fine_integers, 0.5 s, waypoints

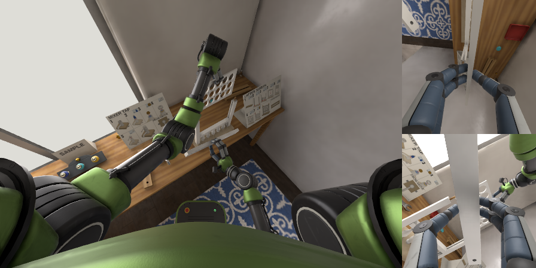R 419 -60 397, 84 50 21, -1 -39 92, 32, tips 0 -25 145, 12 24 146, -12 24 146. L 719 -80 540, 15 -30 -94, 84 54 -4, 2, tips 0 11 145, 12 -8 146, -12 -8 146. Base. Head 0 60. Camera 100 -1 1049, 50 0 -87, 0 -100 0
41868,-6044,39746,10724,13078,19711,3162,0,-2482,14470,1152,2385,14568,-1151,2395,14592,71879,-7956,54010,13539,24986,-2846,224,0,1124,14462,1151,-815,14612,-1152,-805,14589,0,0,0,20,10476

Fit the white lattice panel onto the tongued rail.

41039,-8320,38530,16386,7912,21861,1696,0,67,13404,1151,232,13754,-1152,436,13869,71890,-7941,54020,13557,25027,-2817,0,0,-409,13747,1151,760,13811,-1151,752,13812,16,-20,-2,54,10476
